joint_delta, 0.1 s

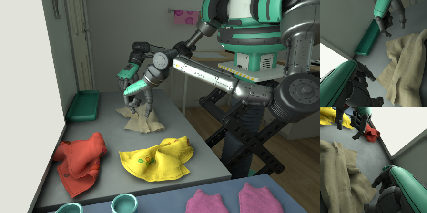R joints 31 37 -36 106 47 -65 -4, 496 -105 796, -1 2 -100, 73 69 0, 23, tips 15 20 125, 15 73 126, 6 44 74, -10 40 66, -21 39 60. L joints 29 36 -35 111 44 -68 0, 482 99 805, -2 -2 -100, -75 66 0, 24, tips 15 -19 124, 15 -73 125, 6 -43 74, -10 -40 66, -21 -39 59. Torso joints 238. Base. Camera 562 718 1089, -22 -89 -39, -97 23 2

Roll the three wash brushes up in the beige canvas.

R539493486448579500379498t500502499i500499500m500500500r500500501l500500499 L529508495462582508387493t501497500i500504499m500500499r500499500l500500500 B500500500
